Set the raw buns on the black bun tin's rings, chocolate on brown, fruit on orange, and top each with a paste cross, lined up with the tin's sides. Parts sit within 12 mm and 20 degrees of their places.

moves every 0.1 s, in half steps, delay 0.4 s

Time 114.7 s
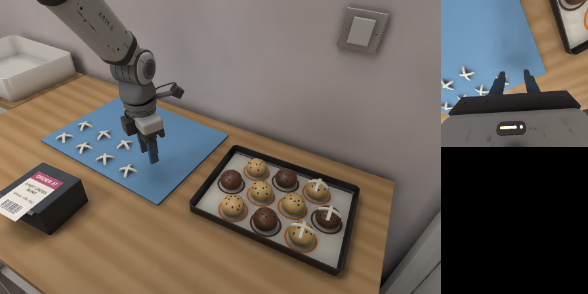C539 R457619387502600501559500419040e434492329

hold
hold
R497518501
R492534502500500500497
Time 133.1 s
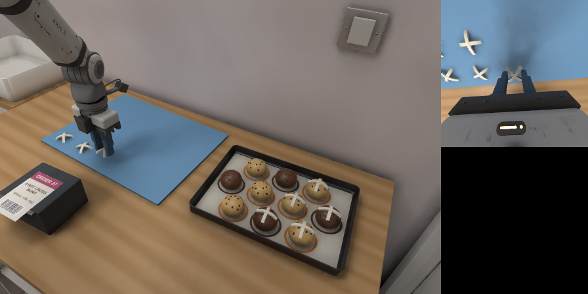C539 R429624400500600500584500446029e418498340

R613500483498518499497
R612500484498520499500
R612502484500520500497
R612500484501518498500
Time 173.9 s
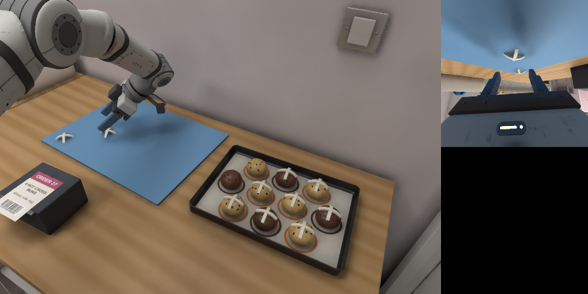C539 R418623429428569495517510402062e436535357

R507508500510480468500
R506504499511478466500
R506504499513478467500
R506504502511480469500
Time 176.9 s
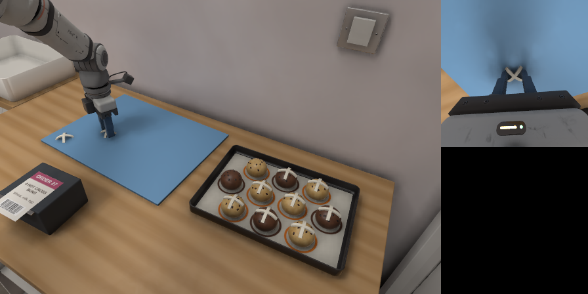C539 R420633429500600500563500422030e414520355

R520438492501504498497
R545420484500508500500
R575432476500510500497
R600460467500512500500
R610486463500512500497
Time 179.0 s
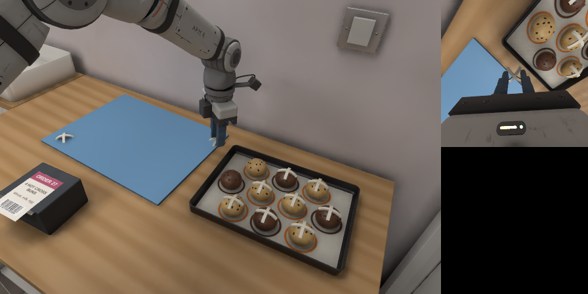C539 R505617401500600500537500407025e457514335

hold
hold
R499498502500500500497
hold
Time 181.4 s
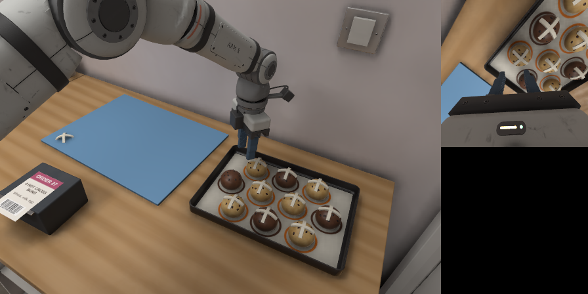C539 R517619395500600500538500407040e464518333

R388498523501482503500
R389500524500482500500
R387500524500484500500
R388500523500484500500
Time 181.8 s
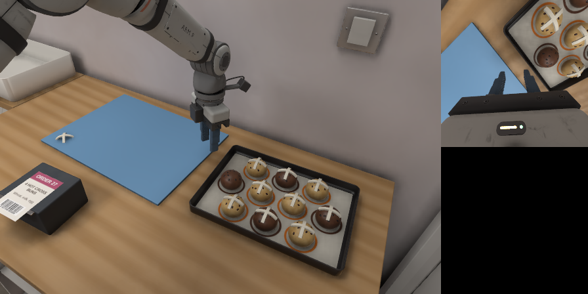C539 R494618400501600500549500413040e451508335

R388498523499482502500
R388498523499482502500
R388500523500482500500
R389500524502484501500
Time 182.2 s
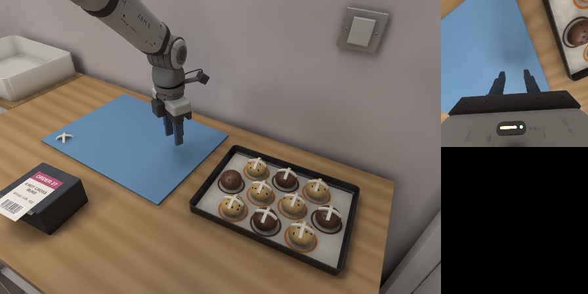C539 R470618405501600500560500420040e439504338

R389498524502484501500
R388500523499482502500
R388500523500482500500
R388500523500482500500
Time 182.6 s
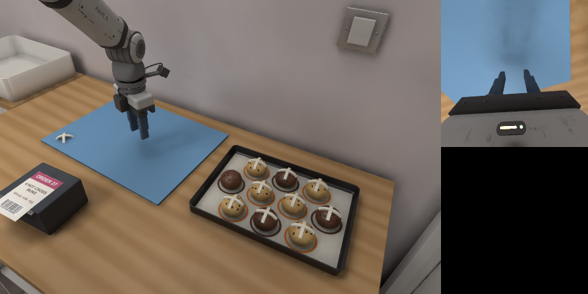C539 R447618410501600500569499428040e427501341

R389502524502482501500
R389512524501482503500
R395524523499484502500
R413536518500486500500
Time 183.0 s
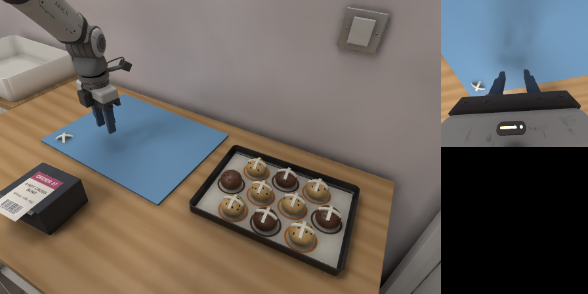C539 R423618415500600500578499437040e415502343

R436542512500490500500
R465530505502494501500
hold
hold
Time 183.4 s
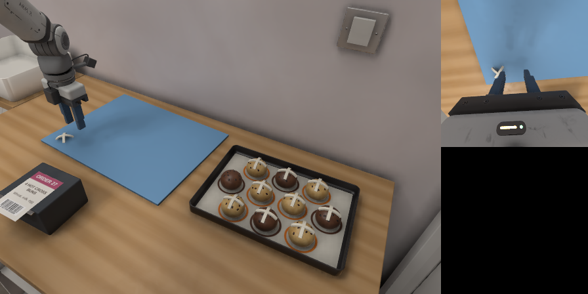C539 R401620420500600500585500448040e403505347

hold
R496520502
R493538503500500500497
R493538503
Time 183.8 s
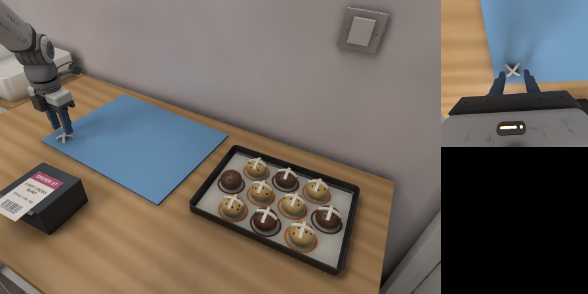C539 R392626422500600500588500452040e398510350

R496522502
R498508499500500500497
hold
R500500500500500500497
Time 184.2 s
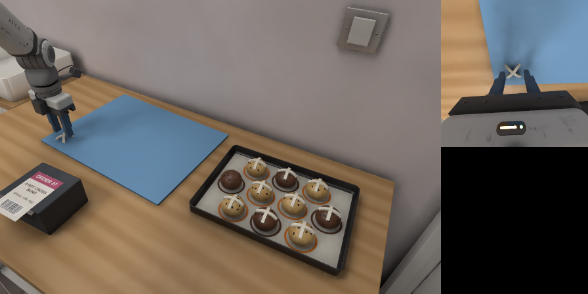C539 R391630422500600500588500452040e398512351

hold
R501500498500500500497
hold
hold
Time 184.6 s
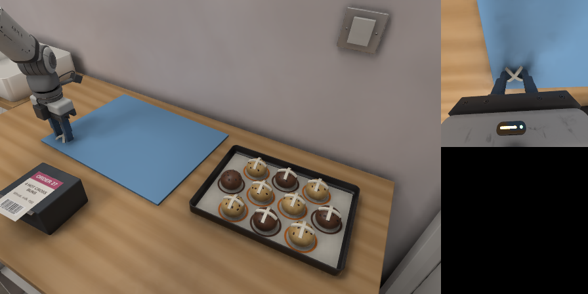C539 R391633422500600500588500452034e398514352

R500500500500500500497
R500496500
R500484500
R503466499500502500500
R522438493500508500500
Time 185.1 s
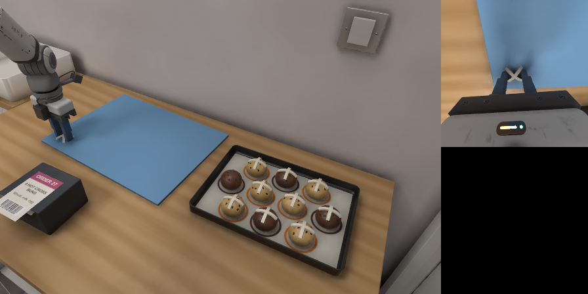C539 R391633422500600500588500452030e398514352

R547420484500516500500
R578434474500520500500
R600464467500520500497
R610488463498520499500
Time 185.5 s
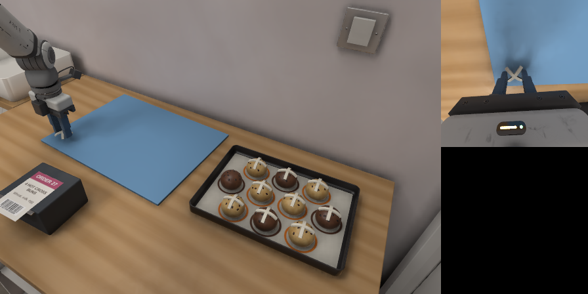C539 R391628422500600500587500451030e398512351

R612496463498520499500
R612498460500520500497
R614500461500520500500
R612500463500520500497
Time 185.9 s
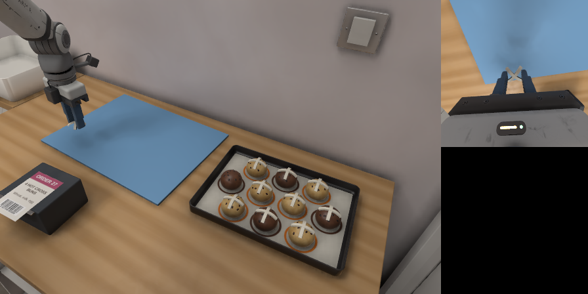C539 R408617416500600500580500440029e406502344

R611500462498518499500
R611498462498518499497
R614498461500520500500
R614500461500520500497
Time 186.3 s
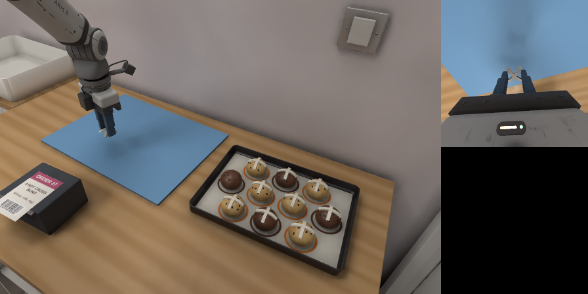C539 R432617408500600500570500429028e418498340

R611500462500520500500
R611500462499520497500
R612500463499520497497
R612500463500520500500
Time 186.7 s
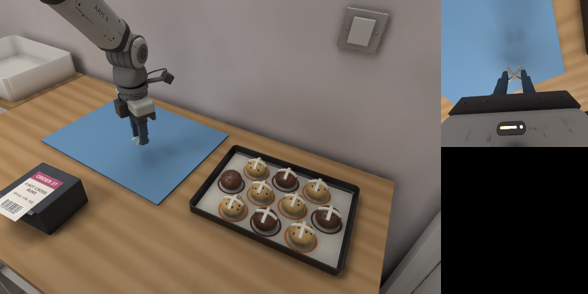C539 R455617400499600500559501420027e430497336

R612500463500520500500
R612500463500520500497
R609504461498518499500
R599506465499516497500
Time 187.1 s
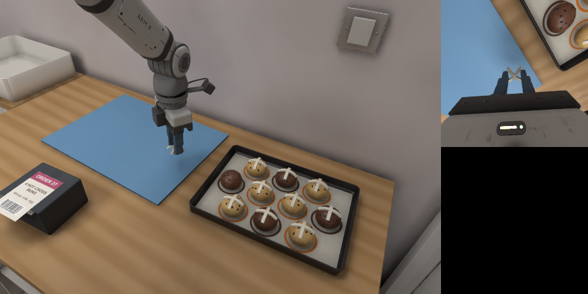C539 R479617392500600500547500412026e442498332

R578508474501512498500
R545504484501508498497
R516502494
R500500500
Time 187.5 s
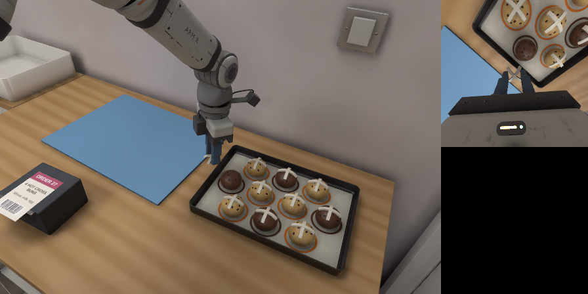C539 R502618384499600500535500406026e454502327

hold
R500504500
R506522499
R508542498500500500497
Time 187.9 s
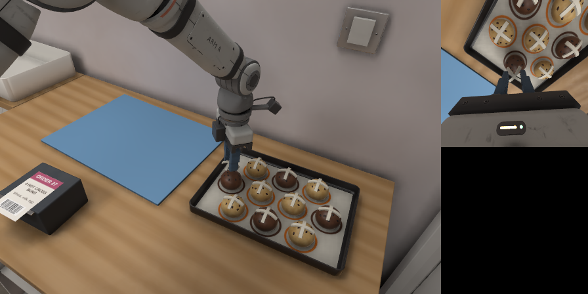C539 R510618381500600500530500405025e460505326

R507540500
R503524499500500500515
hold
R498504499
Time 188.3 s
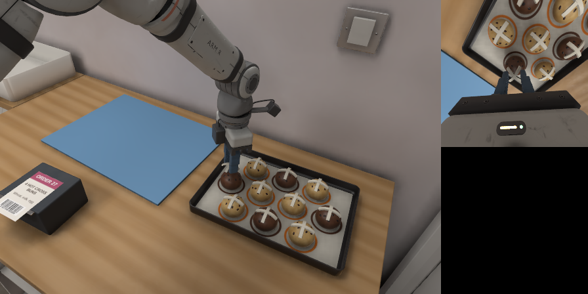C539 R510621381500600500530500405025e460506326

hold
hold
hold
hold
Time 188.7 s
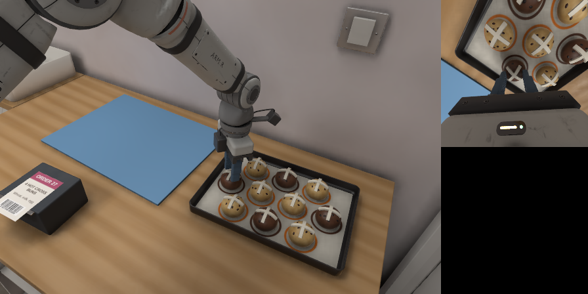C539 R511626381500600500530500405039e462510328

R500478500
R498452499500500500540
R498424499500500500540
R495410497500500500540
R487406494500500500540
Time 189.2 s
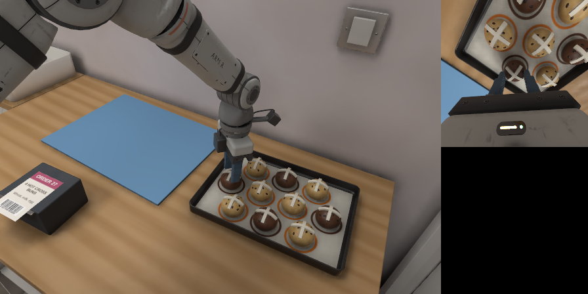C539 R511626381500600500530500405040e462510328

R473412486499500502540
R451436476499500502540
R432464468500500500540
R428484468500500500533
